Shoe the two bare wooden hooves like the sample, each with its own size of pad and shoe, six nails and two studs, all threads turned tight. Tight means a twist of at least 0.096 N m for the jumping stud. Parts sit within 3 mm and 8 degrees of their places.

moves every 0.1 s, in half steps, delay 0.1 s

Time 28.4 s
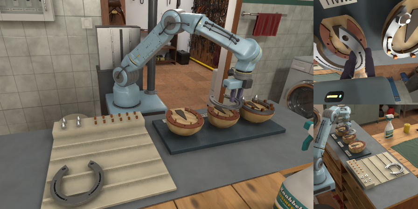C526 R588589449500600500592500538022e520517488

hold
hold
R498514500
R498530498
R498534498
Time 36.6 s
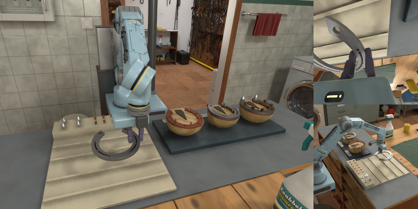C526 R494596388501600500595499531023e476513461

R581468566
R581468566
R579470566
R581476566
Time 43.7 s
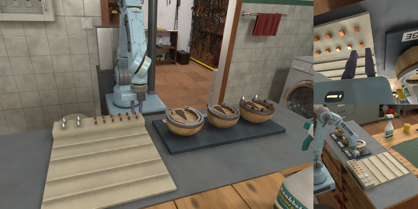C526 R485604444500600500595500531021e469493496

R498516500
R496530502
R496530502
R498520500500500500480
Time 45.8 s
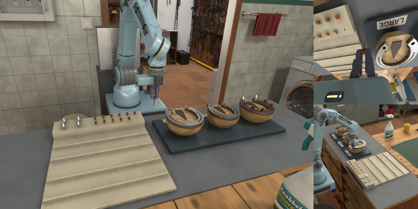C526 R507586443500600500595500532008e473492502

R604492497
R604496497
R602498495
R602498495
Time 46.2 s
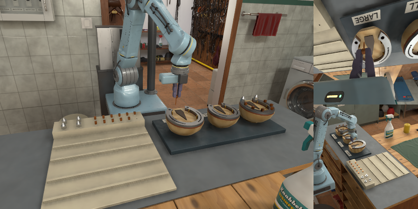C526 R529584443500600501595500532008e483496495

R600500495
R602500495
R604500497
R604498497
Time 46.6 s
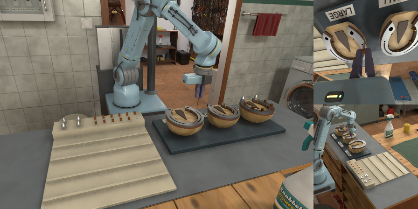C526 R552584442500600501595500532008e496502489

R602498495498502498500
R602500495
R598500495
R592500496
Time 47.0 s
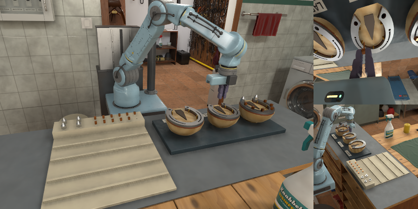C526 R574583441500600500595500531008e511513484

R564506497
R534510498
R514508499
R506506500
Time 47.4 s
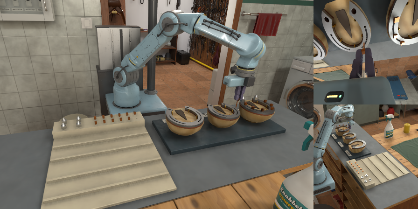C526 R586584441500600500595500531008e518519482

R502502500
hold
R500500500
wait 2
R500504502500498500500
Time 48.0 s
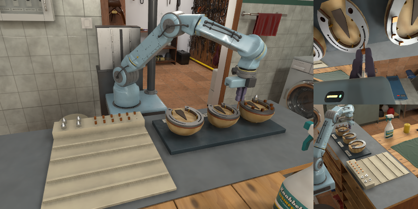C526 R587585441500600500595500531008e519519482

R502508504500498498500
R502510500
R500510496
R500510498
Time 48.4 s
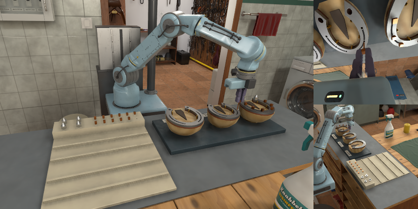C526 R587587441501600500595499532008e519520482

R500512500
R500524500
R500538500
R500536500
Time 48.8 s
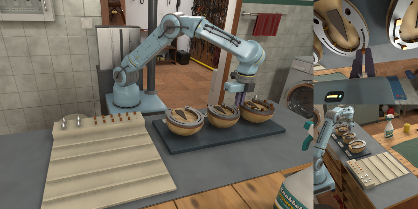C526 R587592441501600500595499532008e519521481

R500522500
R500512502
hold
R500500500
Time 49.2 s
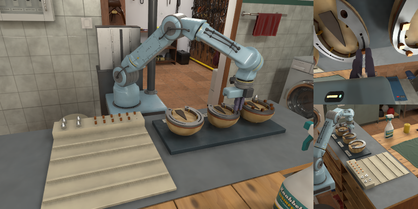C526 R587595441501600500595499532008e520521481

hold
R500500500500500500510
R500500500500500500508
hold
hold
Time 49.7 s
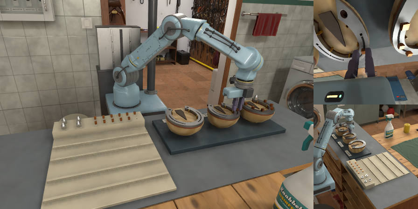C526 R587595441501600500595499532016e520521481

hold
R502498500
R504492502
R502480502
R496472500500500500504
R472478503
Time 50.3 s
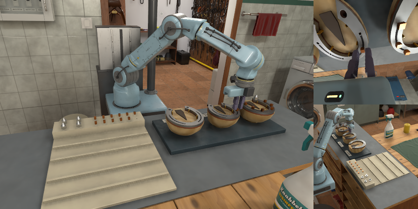C526 R588592441501600500595499532016e519520482

R446490507
R422496510
R408500510
R399500513
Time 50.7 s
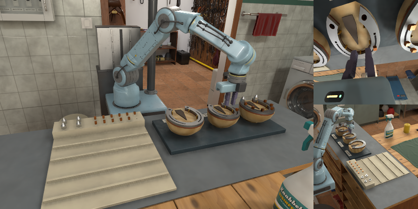C526 R575591442501600500595499532020e508510485

R397498513
R401500513
R401500513
R403502515
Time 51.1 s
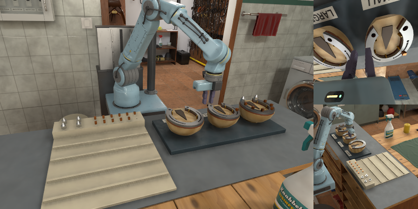C526 R552591445502600500595499532020e494501491

R399506513
R399508513
R403508513502500502500
R403510513
